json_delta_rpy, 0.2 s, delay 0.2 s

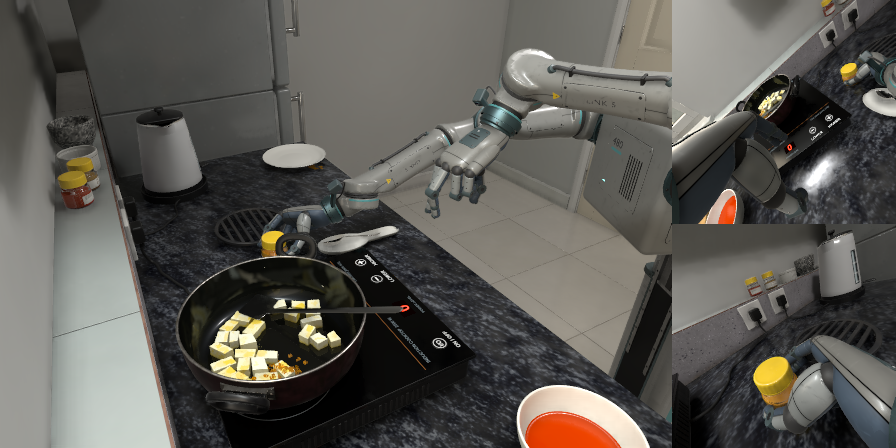R 847 21 33, 51 68 -53, 80 -60 2, 53, tips 15 12 122, 24 79 123, 5 81 123, -8 28 64, -18 31 56. L 516 171 211, 1 0 -100, -90 -43 -1, 72, tips 15 -4 122, 24 -91 122, 6 -91 123, -9 -31 79, -18 -32 70. Camera 720 883 592, 0 -86 -50, -100 2 -3

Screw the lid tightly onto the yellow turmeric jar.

{"right": {"position": {"x": -0.9, "y": -1.1, "z": 1.7}, "grip": 0.80, "thumb": {"thumb_x": -0.1, "thumb_y": 3.3, "thumb_z": 0.5}, "index": {"index_x": 0.8, "index_y": -4.7, "index_z": 2.0}, "middle": {"middle_x": 1.0, "middle_y": -4.7, "middle_z": 0.5}, "ring": {"ring_x": 0.8, "ring_y": 0.4, "ring_z": 2.0}, "little": {"little_x": 0.1, "little_y": -0.1, "little_z": 6.1}}, "left": {"position": {"x": 0.0, "y": -0.1, "z": 0.0}}}
